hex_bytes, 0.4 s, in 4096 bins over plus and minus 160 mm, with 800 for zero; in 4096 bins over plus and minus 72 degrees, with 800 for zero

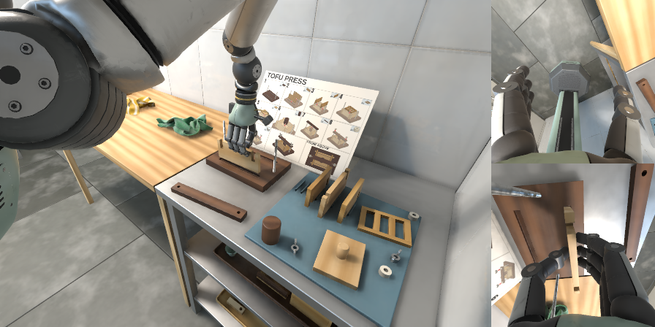R -4 374 650, -4 100 -5, -63 -6 -78, 6, tips 0 -13 144, 23 11 146, 0 11 146, -23 11 146. L -498 295 584, 0 100 0, 97 0 22, 126, tips 0 76 145, 23 -74 147, 0 -74 147, -23 -74 147. Base. Camera 483, 0 55 83, 100 0 0

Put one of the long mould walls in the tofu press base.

8057ED8397E17D77FEFFF800800800800800800800800800800800800800800800800800800000800800800800800800800800800800800800800800800
